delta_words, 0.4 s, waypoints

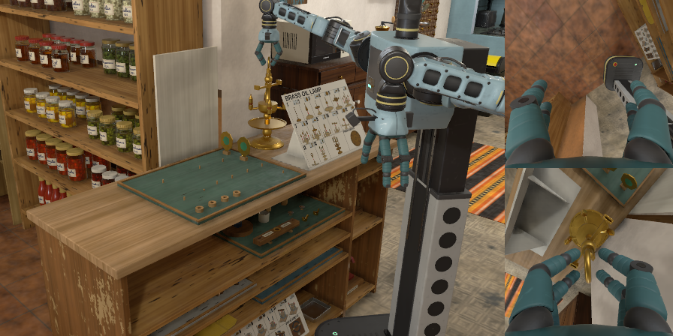R 71 397 2158, 1 100 0, -99 1 11, 24, tips 18 -19 131, 19 21 131, -19 19 131, -19 -22 131. L 284 416 1046, 0 100 0, -15 0 99, 112, tips 19 66 131, 19 -66 131, -19 -66 131, -19 66 131. Base. Camera 751, 1 37 93, 100 -1 0

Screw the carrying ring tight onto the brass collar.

R cw 12 close 12t500506500i500494500m500492500r500506500 L away 1 tipaway 0 B500500500
